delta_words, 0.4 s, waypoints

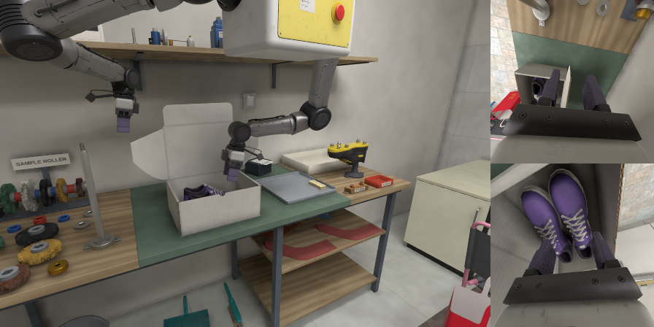R -62 332 904, -22 97 -8, 27 -2 -96, 63. L -438 141 880, -15 99 -7, -45 0 90, 40. Base. Camera 499, 0 30 95, 100 1 0

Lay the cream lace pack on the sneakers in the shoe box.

R right 127 up 5 away 70 tipnear 1 cw 24 tipright 4 close 9 L right 0 tipaway 0 B500500500
